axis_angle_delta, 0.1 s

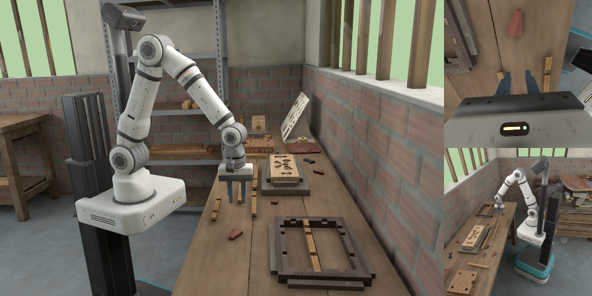R 470 62 81, 1 0 -100, -93 -37 0, 30. Base. Camera 934 -837 554, -48 83 -28, 87 48 -5

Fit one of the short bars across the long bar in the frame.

position: -5.3 1.4 0.1; rotation: 0.31 0.95 -0.02 0.3
base: 0.0 0.0 0.0
